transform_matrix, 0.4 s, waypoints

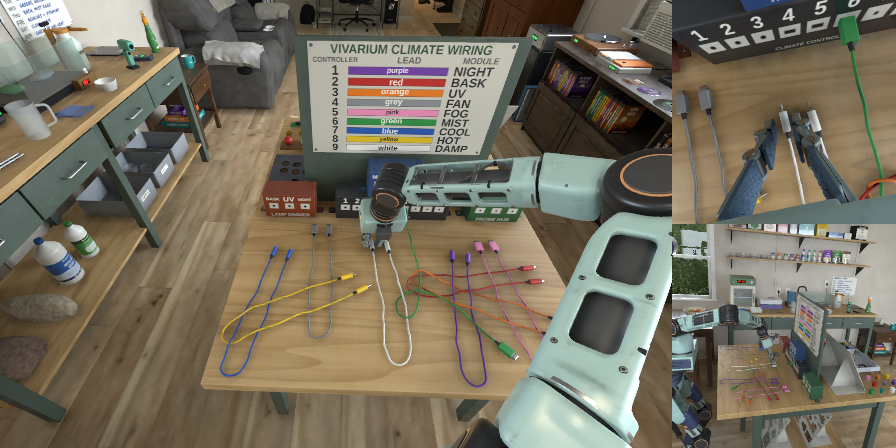R 592 64 37, 36 5 -93, 10 -99 -1, 22. Base. Camera 2 139 669, 72 3 -70, 4 -100 0
matrix: 0.925 0.102 0.365 0.592 0.092 -0.995 0.045 0.064 0.367 -0.008 -0.930 0.037; gripper: 0.022
base: 0.000 0.000 0.000

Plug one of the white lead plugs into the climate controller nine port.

matrix: 0.925 0.097 0.367 0.592 0.089 -0.995 0.039 0.064 0.369 -0.003 -0.930 0.023
